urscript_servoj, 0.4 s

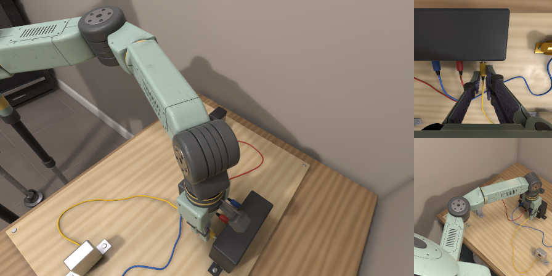R joints -5 104 95 70 77 85 -23, 778 -333 50, 6 -6 -100, -67 -75 0, 12. Torso joints 594. Base. Camera 733 -494 530, 11 64 -76, 99 -6 9
servoj([-0.0793, 1.8089, 1.6593, 1.2182, 1.3477, 1.4913, -0.4004])
rq_move(230)
set_torso([0.594])
set_base([0.000, 0.000, 0.0000])

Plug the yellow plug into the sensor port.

servoj([-0.0444, 1.8022, 1.6650, 1.1569, 1.3511, 1.4977, -0.3747])
rq_move(255)
set_base([0.000, 0.000, -0.0001])
